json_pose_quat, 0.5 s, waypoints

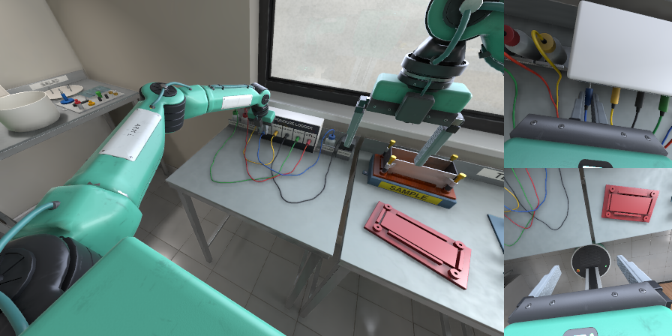R 499 -44 1207, 0 0 -100, 0 -100 0, 110. L 845 353 933, 34 -1 -94, 1 -100 1, 13. Camera 129 40 1429, 64 34 -69, 47 -89 0
{"right": {"position": [0.499, -0.044, 1.207], "rotation": [0.001, 1.000, 0.000, -0.001], "gripper": 0.110}, "left": {"position": [0.845, 0.353, 0.933], "rotation": [0.004, 0.985, 0.006, 0.170], "gripper": 0.013}}

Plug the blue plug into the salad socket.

{"right": {"position": [0.498, -0.044, 1.207], "rotation": [0.001, 1.000, 0.000, -0.002]}, "left": {"position": [0.859, 0.355, 0.933], "rotation": [0.004, 0.985, 0.006, 0.174], "gripper": 0.000}}
